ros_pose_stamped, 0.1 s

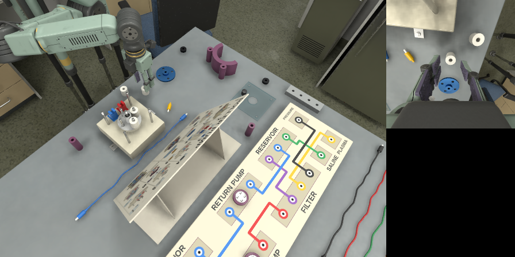R 594 -61 69, 0 0 -100, -100 -10 0, 45. Base. Camera 1098 -389 783, -29 37 -88, 75 66 3
pose: {position: {x: 0.5945, y: -0.0613, z: 0.0689}, orientation: {x: -0.742, y: 0.671, z: 0.001, w: 0.000}}
gripper: {position: 0.0452}
base: {forward: 0.0000, left: 0.0000, turn_left: 0.000}

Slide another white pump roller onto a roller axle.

pose: {position: {x: 0.5946, y: -0.0614, z: 0.0469}, orientation: {x: -0.742, y: 0.671, z: 0.001, w: 0.000}}
base: {forward: 0.0002, left: 0.0001, turn_left: 0.000}
